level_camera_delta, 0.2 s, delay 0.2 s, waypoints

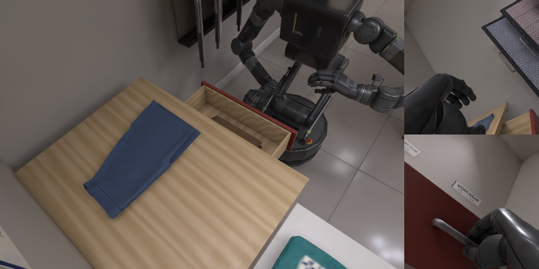R 173 1052 896, -61 34 -72, -21 -94 -27, 0, tips 16 41 124, 22 54 125, 5 51 125, -12 57 121, -27 57 109. L 368 733 730, -74 57 36, 52 82 -25, 43, tips 15 -18 124, 21 -76 126, 4 -76 125, -13 -76 122, -28 -79 110. Base. Camera 1110, -5 81 58, 100 6 0

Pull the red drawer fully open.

R560500570499500499500t503528486i498486494m500492496r501496498l500496499 L500500501500500500499t500500500i500500500m500500500r500501500l500500500 B499500500
